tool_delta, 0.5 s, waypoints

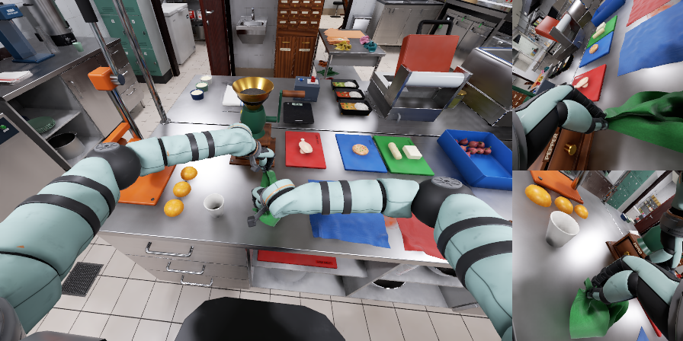R 9 545 335, 0 100 0, -38 0 92, 0, tips 14 35 105, 18 45 106, 4 42 106. L 33 518 478, 0 100 0, -78 0 -62, 0, tips 11 -34 105, 16 -44 106, 4 -36 104. Base. Head 6 46. Camera 1489, 0 74 67, 100 0 0

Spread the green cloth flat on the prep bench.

R480493437500500500500t501518493i498489495m500492496 L511485442500500504500t504480492i501514494m500504498 B500500500 E501500
